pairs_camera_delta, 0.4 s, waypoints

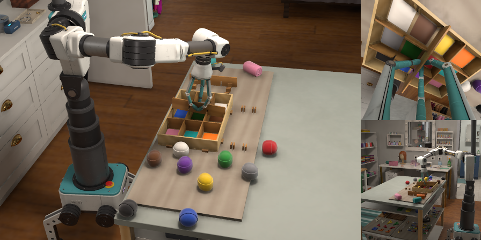R 72 -49 1995, -6 84 55, -21 52 -83, 0, tips 0 -6 198, 2 4 199, -5 4 198. Base. Camera 1158, -4 -83 -56

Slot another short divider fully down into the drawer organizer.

position x=-1 y=+11 z=+8 rotation rx=-1.7 ry=+3.3 rz=-4.9 grip=+49 thumb thumb_x=+0 thumb_y=+28 thumb_z=-13 index index_x=-34 index_y=-23 index_z=-23 middle middle_x=+35 middle_y=-21 middle_z=-21 | base forward=+0 left=+0 turn_left=+0.0
